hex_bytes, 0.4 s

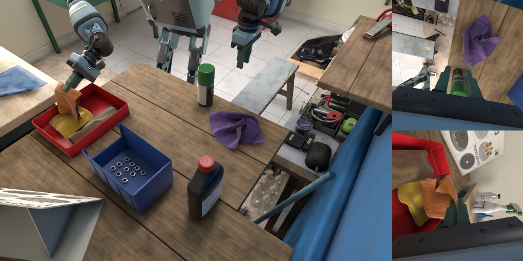R -467 605 729, -54 42 -73, -26 -91 -33, 4. L 154 516 761, 0 100 0, -60 -1 -80, 31. Base. Camera 750, -1 75 66, 100 1 0

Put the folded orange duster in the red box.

7FF77D80D828803802FFF800800800800800800B8B800800800
